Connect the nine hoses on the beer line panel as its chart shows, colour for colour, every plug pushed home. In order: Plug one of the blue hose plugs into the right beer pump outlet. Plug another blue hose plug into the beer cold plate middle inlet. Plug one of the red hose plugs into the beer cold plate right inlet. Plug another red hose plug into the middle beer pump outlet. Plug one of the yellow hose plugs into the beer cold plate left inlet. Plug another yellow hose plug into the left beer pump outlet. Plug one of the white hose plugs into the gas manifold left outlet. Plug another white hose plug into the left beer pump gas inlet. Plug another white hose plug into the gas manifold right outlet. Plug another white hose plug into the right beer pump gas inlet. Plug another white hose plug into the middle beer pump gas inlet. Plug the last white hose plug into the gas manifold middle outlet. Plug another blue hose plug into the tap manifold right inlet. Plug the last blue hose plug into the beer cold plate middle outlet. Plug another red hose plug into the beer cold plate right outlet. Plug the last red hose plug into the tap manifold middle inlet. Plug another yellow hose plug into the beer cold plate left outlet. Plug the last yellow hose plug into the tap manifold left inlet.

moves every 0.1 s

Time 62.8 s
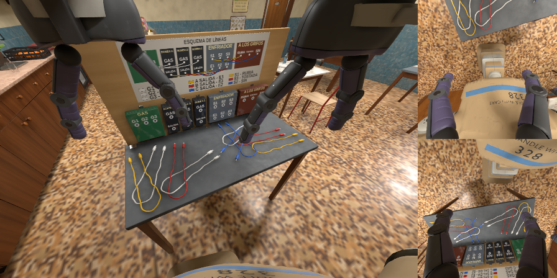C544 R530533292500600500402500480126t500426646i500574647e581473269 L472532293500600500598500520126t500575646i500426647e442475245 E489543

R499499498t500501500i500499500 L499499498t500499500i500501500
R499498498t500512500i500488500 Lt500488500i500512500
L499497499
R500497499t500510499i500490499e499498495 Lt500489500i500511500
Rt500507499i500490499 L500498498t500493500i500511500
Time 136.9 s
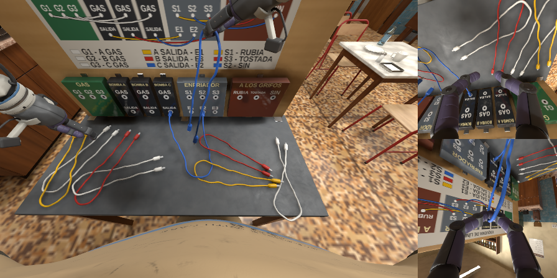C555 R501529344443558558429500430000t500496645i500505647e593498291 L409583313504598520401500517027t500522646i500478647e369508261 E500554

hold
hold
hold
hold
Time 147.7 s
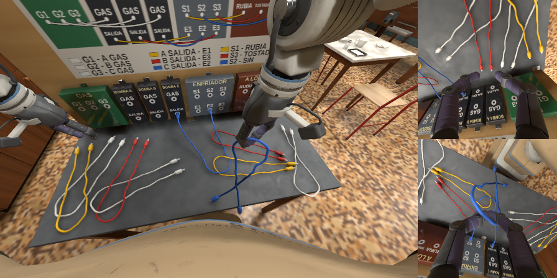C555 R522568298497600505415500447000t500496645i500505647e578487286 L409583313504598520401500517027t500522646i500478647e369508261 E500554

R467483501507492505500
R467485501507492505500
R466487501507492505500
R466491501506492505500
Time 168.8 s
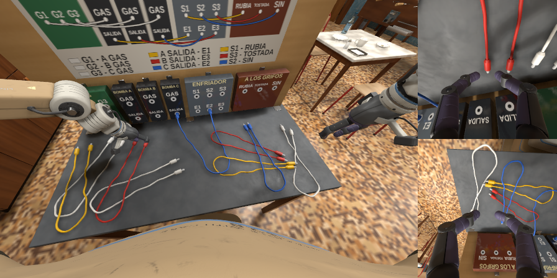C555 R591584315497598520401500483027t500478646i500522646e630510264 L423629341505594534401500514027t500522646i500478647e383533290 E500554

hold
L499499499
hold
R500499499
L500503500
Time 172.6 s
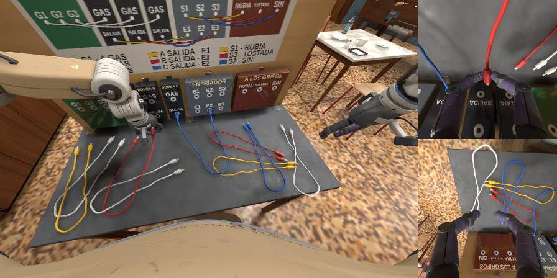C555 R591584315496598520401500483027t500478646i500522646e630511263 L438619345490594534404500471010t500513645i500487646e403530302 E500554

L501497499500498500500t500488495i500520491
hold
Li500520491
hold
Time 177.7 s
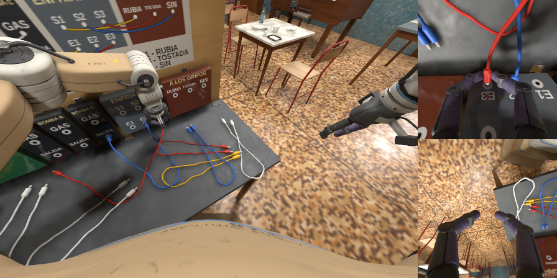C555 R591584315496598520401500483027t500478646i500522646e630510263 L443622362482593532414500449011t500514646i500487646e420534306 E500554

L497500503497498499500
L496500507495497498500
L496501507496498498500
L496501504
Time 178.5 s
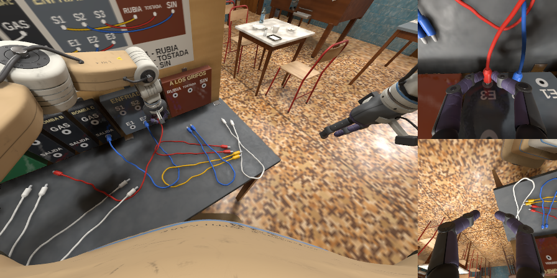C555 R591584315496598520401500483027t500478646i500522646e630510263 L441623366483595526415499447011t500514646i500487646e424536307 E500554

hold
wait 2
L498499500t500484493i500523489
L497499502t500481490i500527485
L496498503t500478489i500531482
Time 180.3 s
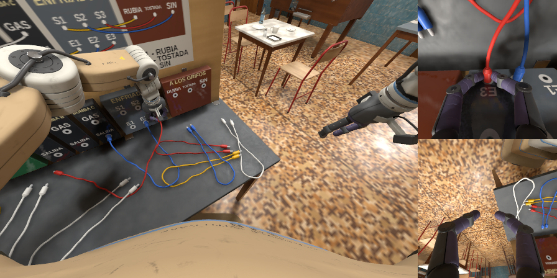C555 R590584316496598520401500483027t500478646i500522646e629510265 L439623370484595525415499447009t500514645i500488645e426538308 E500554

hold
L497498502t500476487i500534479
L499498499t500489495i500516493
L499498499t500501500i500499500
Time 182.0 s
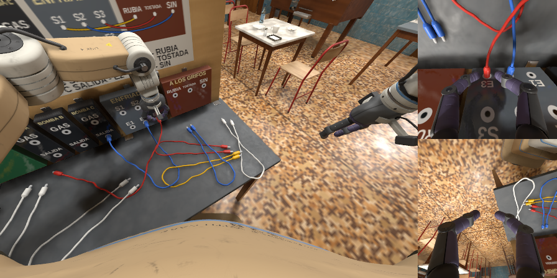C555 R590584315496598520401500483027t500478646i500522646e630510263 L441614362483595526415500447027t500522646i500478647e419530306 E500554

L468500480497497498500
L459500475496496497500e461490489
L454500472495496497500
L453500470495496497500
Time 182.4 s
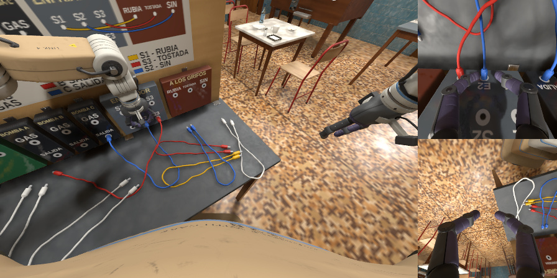C555 R591583315496598520402500483027t500478646i500522646e630510263 L426615353486597520418500443027t500522646i500479647e403527301 E500554

L452501470495495496500
L452501471495495496500
L452501471495495497500
L451501470497495498500e466500473
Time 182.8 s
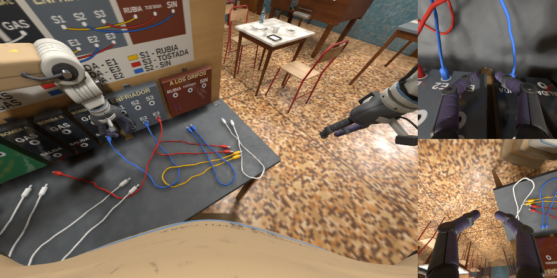C555 R591583315496598520402500483027t500478646i500522646e631510263 L406616340490599513422500437027t500522646i500479647e384527291 E500554

L453501470500492501500
L454500469503489504500
L454501469507487508500
L455501470509485511500
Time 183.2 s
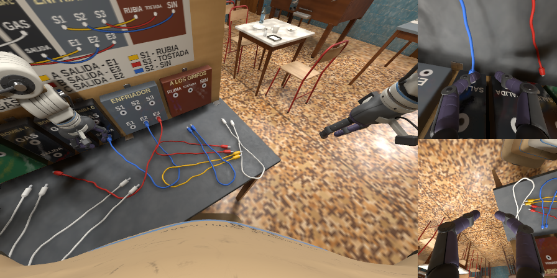C555 R591583315496598520401500483027t500478646i500522646e631510263 L386617328483597516432500426027t500522646i500479647e371529276 E500554

L455501469510483513500
L456501470510483514500
L456502470509483515500
L457502471507483515500e495506491
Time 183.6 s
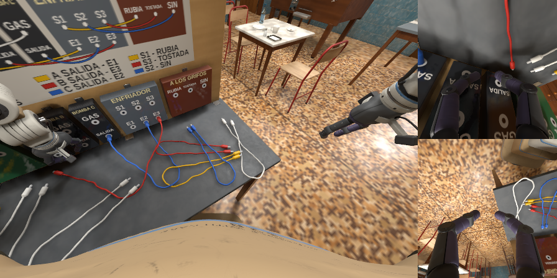C555 R591583315497598520401500483027t500478646i500522646e631510264 L366617316460589522453500412027t500522646i500479647e363533265 E500554

L457505472506483516500e499504498
L458510473506483516500e502505505
L468518481504487513500
L480524490502492508500
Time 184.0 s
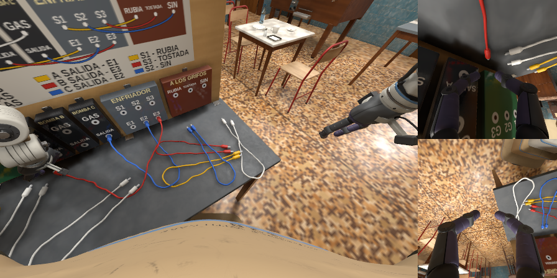C555 R591584315497598520401500483027t500478646i500522646e631510264 L350621306440578517472500404027t500522646i500479647e363535265 E500554

L491520496501496504500
L496513498
L499505499
L501501499500500500500
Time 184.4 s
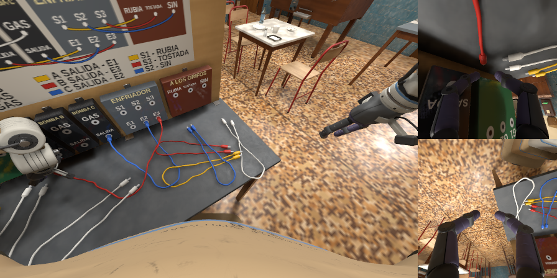C555 R591583315497598520401500483027t500478646i500522646e631510264 L346629304435575515477500403027t500522646i500479647e365539268 E500554

L501499499
hold
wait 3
L501499500
L502498500
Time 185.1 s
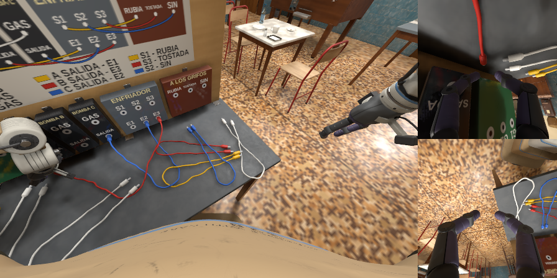C555 R591583315497598520401500483027t500478646i500522646e631510264 L346629304435575515477500403027t500522646i500479647e365539268 E500554

hold
hold
L500499499
hold
L499503500
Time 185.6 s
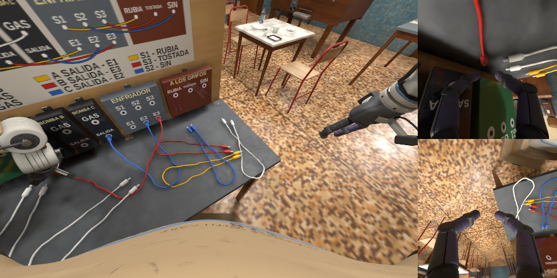C555 R591583315497598520401500483027t500478646i500522646e631510264 L346629305435575515477500403027t500522646i500479647e365539269 E500554

L498511503e501509503
L497518504501501501500e501514503
L497523503e502517503
L498520502e502515502
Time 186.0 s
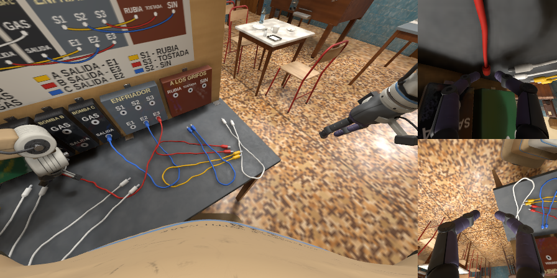C555 R591584315497598520401500483027t500478646i500522646e631510264 L345637306434574516477500403027t500522646i500479647e366544270 E500554

L499512500e501510500
L500505499e500504500
L500501499e500503499
hold
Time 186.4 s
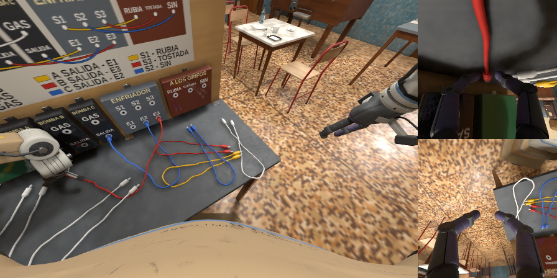C555 R591583315496598520401500483027t500478646i500522646e630510264 L344640307434574516477501403027t500522645i500479647e366547270 E500554

Lt500500501
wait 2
L500501499
Lt500495500i500505500
L501501499
Lt500495500i500506500
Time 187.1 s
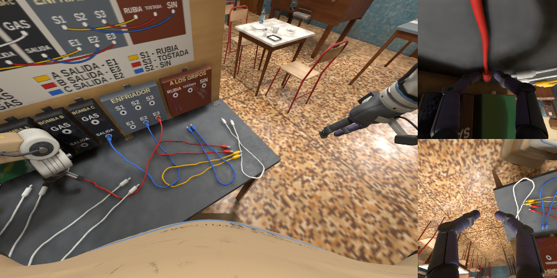C555 R591583315496598520401500483027t500478646i500522646e630510264 L344640307434574516477500403022t500520646i500481647e366547270 E500554

L501502499t500494500i500506500
Lt500494500i500506500
L501502500t500494500i500506500
Lt500493499i500503499
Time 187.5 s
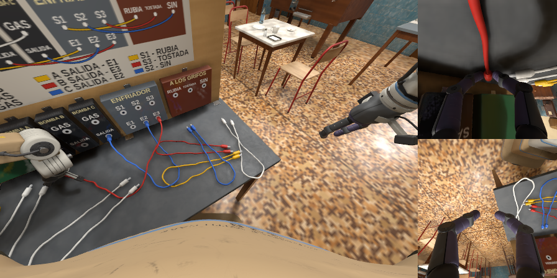C555 R591584315496598520401500483027t500478646i500522646e630510264 L344640307434573515477499403015t500518647i500487647e366547270 E500554

L501503501t500486494i500516492
Lt500475488i500531482
Lt500468481i500541471
Li500540472
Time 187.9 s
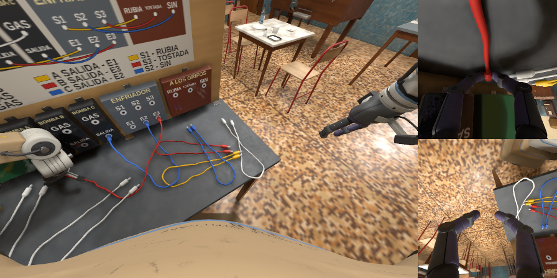C555 R591584315496598520401500483027t500478646i500522646e630510264 L345640307434573515477499403010t500515646i500489646e366547271 E500554

Li500540473
Lt500470483
L501497500
L501490499501501499500
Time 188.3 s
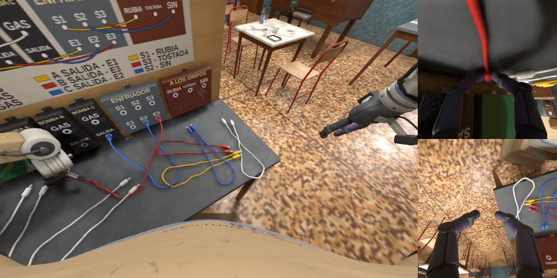C555 R591583315497598520401500483027t500478646i500522646e630510264 L345640307434574516477500403009t500514646i500488646e366547270 E500554

L500478498t500473485i500538476
L501466497500502499500t500478490i500530483
L506460498499505497500t500484493i500522489
L514457499498509495500t500481491i500526486
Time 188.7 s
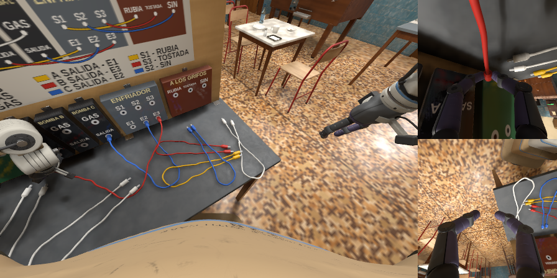C555 R591583315497598520401500483027t500478646i500522646e631510264 L346628306437576519472501404010t500515646i500488646e362542263 E500554

L524464502496515491500t500478489i500530483
L534478505494522487500t500475487i500534479
L541490507494527489500t500473485i500537476
L546495508498529496500t500470483i500540473
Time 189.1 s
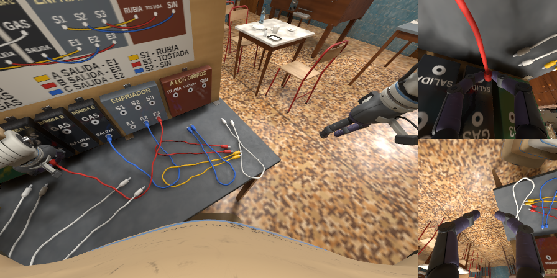C555 R591583315497598520401500483027t500478646i500522646e631510264 L360618309456585529446500416010t500515646i500488646e359538253 E500554

L545498509504529503500
L542502512510529508500
L531506514511524508500i500540472
L513510517507515505500
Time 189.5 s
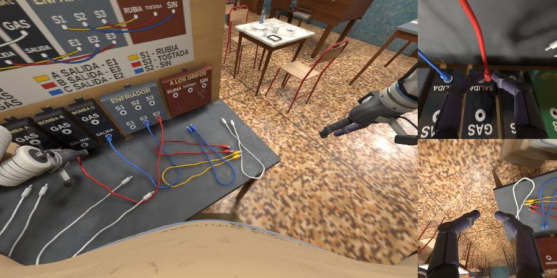C555 R591583315497598520401500483027t500478646i500522646e630510264 L375619314464579550419501441010t500514646i500488646e358541252 E500554

L500510517504508503500
L495506512
L496502506
L499500502501501499500t500473485i500538476
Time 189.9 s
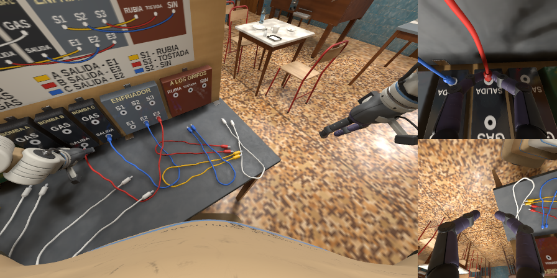C555 R591583315497598520401500483027t500478646i500522646e631510264 L376623321466575557414500449010t500514646i500488646e358542250 E500554

L500499500t500478489i500531483
Lt500485493i500522489
Lt500486494i500520491
hold
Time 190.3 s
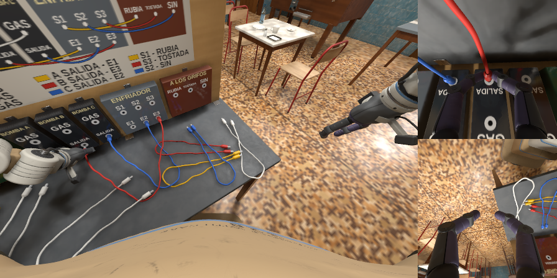C555 R591583315497598520401500483027t500478646i500522646e631510264 L376623321467575558413501450010t500515646i500488646e358542249 E500554

hold
L497498503499501500500
L495498506498502500500
L495499506
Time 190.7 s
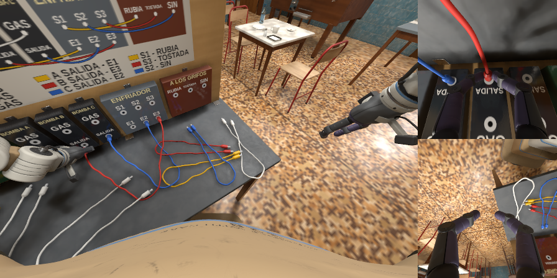C555 R591583315497598520401500483027t500478646i500522646e631510264 L374623322468575557413500451011t500515646i500488646e358542249 E500554

L497500504499500500500
L498499503
L499498502
L499499501
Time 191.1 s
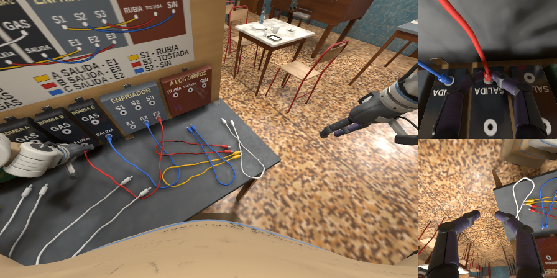C555 R591583315497598520401500483027t500478646i500522646e631510264 L373623324468576557413500451011t500515646i500488646e358542250 E500554

L499499501
hold
hold
Lt500482492i500525487
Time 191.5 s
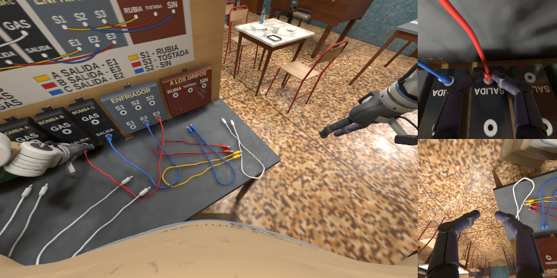C555 R591583315497598520401500483027t500478646i500522646e631510264 L373623325468576557413500451010t500515646i500488646e358542250 E500554

Lt500484493i500523489
L499498501t500481492i500527486
L498498503t500478489i500531482e500496505
L497498505t500475487i500534479
L496498506t500473485i500538475
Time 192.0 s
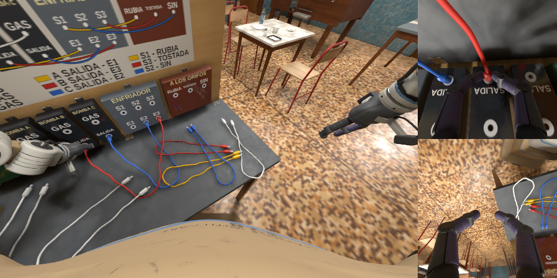C555 R591584315497598520401500483027t500478646i500522646e630510264 L372623326468576556413500451010t500514646i500488646e358541251 E500554

L496498506t500471483i500541472
L496497506
L495497507t500471484
L495497509501500500500t500472484
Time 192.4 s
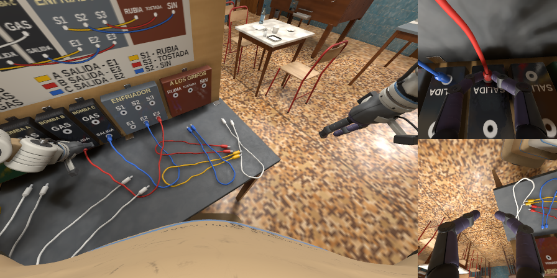C555 R591584316496598520401500483027t500478646i500522646e630510265 L371623327469577556413500452009t500514645i500488646e358541252 E500554

L494498510
L493498511
L494498510
L496498508
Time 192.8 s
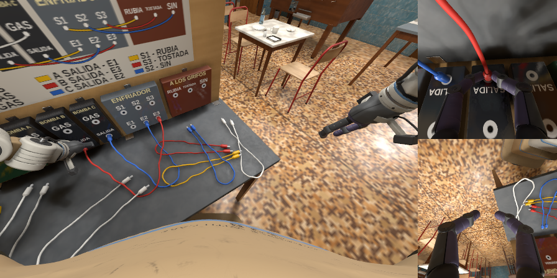C555 R591584316496598520401500483027t500478646i500522646e630510265 L371623328469577556412500452009t500514645i500488646e358541253 E500554

L496498507
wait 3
L495498508
L495498509
L494498510
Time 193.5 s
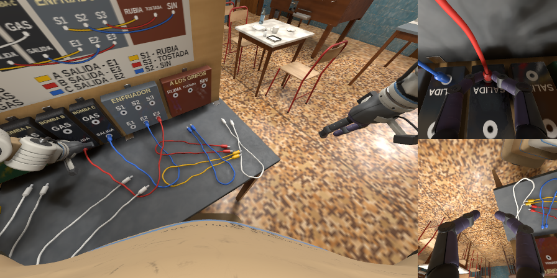C555 R591584316496598520401500483027t500478646i500522646e630510265 L371623328469577556412500452009t500514645i500488646e358541253 E500554

L493498511
L494498511
L494496510
L494496511
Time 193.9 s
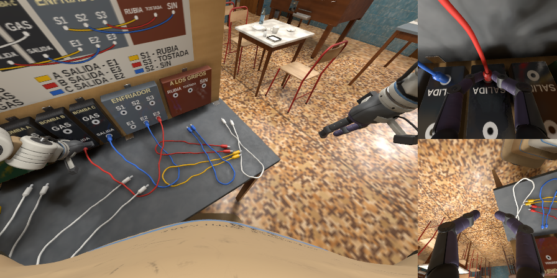C555 R591584316496598521401500483027t500478646i500522646e630510265 L371623329469577556412500452009t500514645i500488646e358541253 E500554

hold
L494497510
L495497508
L496497507
hold
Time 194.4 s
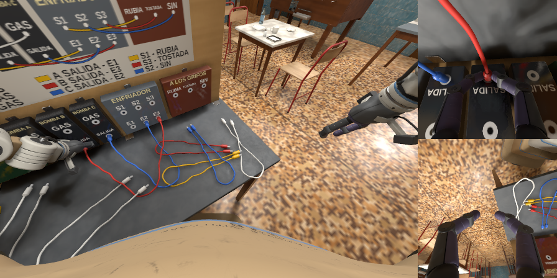C555 R591584316496598520401500483027t500478646i500522646e630510265 L371623328469577556412500452009t500514645i500488646e358541253 E500554

hold
hold
L498497504t500485493i500523489
L499496502t500500499i500501500
L499497501t500502500i500498500
